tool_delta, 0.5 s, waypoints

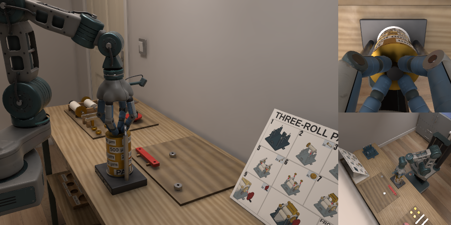R -158 377 938, 3 100 0, -25 0 -97, 20, tips 0 -19 158, 20 0 158, 0 20 158, -20 0 157. Base. Camera 562, 0 33 94, 100 -1 0

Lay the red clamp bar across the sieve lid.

R501500476501501500551t500474499i526500500m500525499r475500500 B500500500
